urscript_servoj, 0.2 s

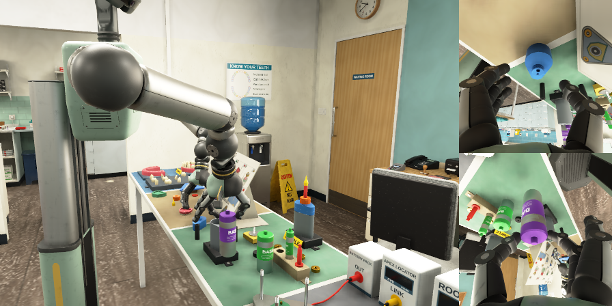R joints 75 78 -93 129 -55 -2 -30, 391 -238 205, 10 42 -90, -97 23 0, 41, tips 0 -33 145, 23 84 143, 0 26 146, -23 87 141. L joints 56 63 -93 119 -53 -8 -61, 325 184 84, -12 -40 -91, 95 -30 1, 83, tips 0 51 145, 23 -50 146, 0 -50 147, -23 -50 146. Torso joints 926. Base. Camera 289 -1080 525, 13 98 -17, 99 -13 0
servoj([1.3062, 1.3561, -1.6301, 2.2515, -0.9602, -0.0314, -0.5196]) # right
rq_move(172) # right
set_thumb([0.000, -0.033, 0.145]) # right
set_index([0.023, 0.084, 0.143]) # right
set_middle([0.000, 0.026, 0.146]) # right
set_ring([-0.023, 0.087, 0.141]) # right
servoj([0.9735, 1.0972, -1.6154, 2.0803, -0.9297, -0.1451, -1.0702]) # left
rq_move(87) # left
set_thumb([0.000, 0.051, 0.145]) # left
set_index([0.023, -0.050, 0.146]) # left
set_middle([0.000, -0.050, 0.147]) # left
set_ring([-0.023, -0.050, 0.146]) # left
set_torso([0.926])
set_base([0.000, 0.000, 0.0000])

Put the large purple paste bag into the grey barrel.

servoj([1.3739, 1.3087, -1.5669, 2.3378, -1.0598, 0.0055, -0.4091]) # right
rq_move(202) # right
set_thumb([0.000, -0.020, 0.142]) # right
set_index([0.023, 0.081, 0.144]) # right
set_middle([0.000, 0.007, 0.140]) # right
servoj([0.9735, 1.0968, -1.6153, 2.0789, -0.9296, -0.1445, -1.0708]) # left
rq_move(86) # left
set_base([0.000, 0.000, -0.0001])
